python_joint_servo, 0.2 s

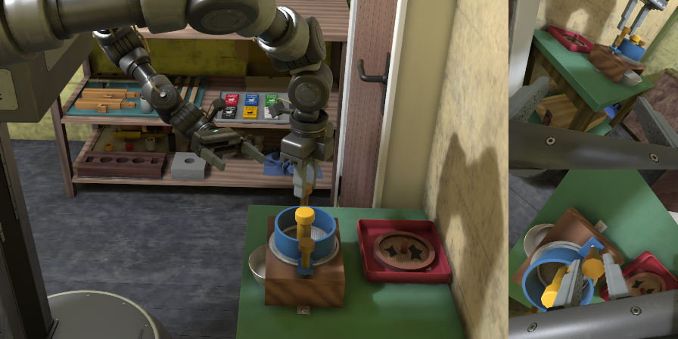R joints 103 0 -135 78 -48 21 -155, 581 -85 146, 0 0 -100, 55 83 0, 27. L joints 3 43 -53 103 8 12 -138, 444 145 61, 67 -74 -9, -71 -67 22, 110. Torso joints 705. Camera 525 -1077 793, -3 85 -52, 100 4 0
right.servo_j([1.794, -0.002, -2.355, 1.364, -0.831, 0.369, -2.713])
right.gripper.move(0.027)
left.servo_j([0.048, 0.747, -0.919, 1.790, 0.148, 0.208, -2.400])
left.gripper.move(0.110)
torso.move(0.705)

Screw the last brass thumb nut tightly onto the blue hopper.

right.servo_j([1.780, -0.005, -2.359, 1.354, -0.826, 0.362, -2.716])
right.gripper.move(0.000)
